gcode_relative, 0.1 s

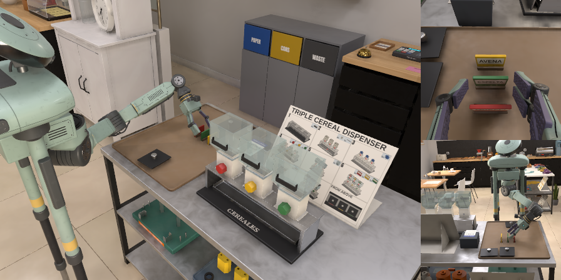R 845 14 55, 0 -71 -70, -100 0 1, 74. Base. Camera -103 -1022 892, 58 61 -54, 72 -69 0

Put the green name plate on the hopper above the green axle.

G91 G1 X0.0 Y-0.7 Z-0.7
